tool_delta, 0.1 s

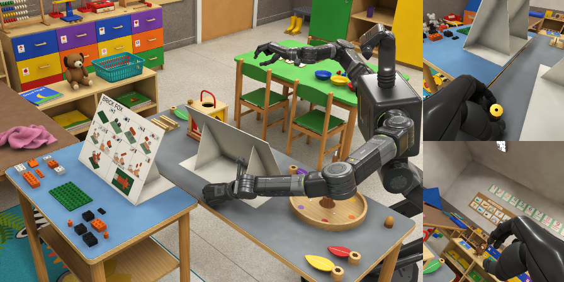R 230 741 2004, -72 64 25, -61 -77 21, 26, tips 15 26 124, 24 67 126, 6 67 126, -10 41 66, -21 40 60. L 26 1056 1407, -3 74 67, 100 0 5, 21, tips 15 -22 125, 16 -72 126, 6 -43 74, -10 -40 66, -21 -39 60. Base. Camera 1812, 1 51 86, 100 -2 0

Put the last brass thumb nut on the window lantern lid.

R500500500500500500501t500500500i500500501l499500499 L500500500500500500498t500496500i500503500m500500500r500501500l500500500 B500500500
